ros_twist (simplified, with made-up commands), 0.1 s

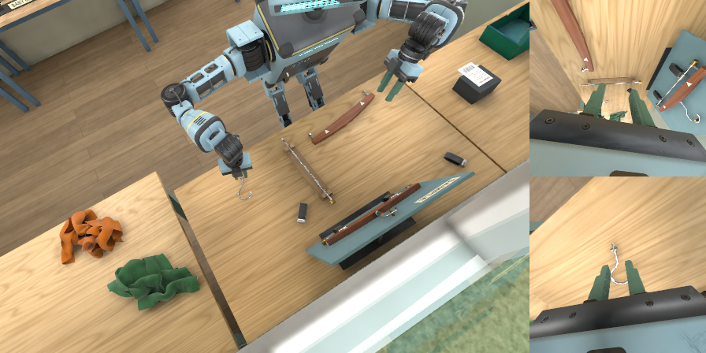R 439 -493 68, -1 0 -100, 26 97 0, 26. L 513 46 274, 10 -46 -88, 98 -11 17, 40. Base. Camera 976 -520 1074, -43 9 -90, 44 89 -12

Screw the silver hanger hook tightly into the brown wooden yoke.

right_twist: {linear: {x: 0.000, y: 0.000, z: 0.000}, angular: {x: 0.00, y: 0.00, z: 0.00}}
right_gripper: {position: 0.026}
left_twist: {linear: {x: 0.075, y: 0.026, z: 0.009}, angular: {x: -0.28, y: -0.99, z: -1.37}}
left_gripper: {position: 0.040}
cmd_vel: {linear: {x: 0.000, y: 0.000}, angular: {z: 0.00}}
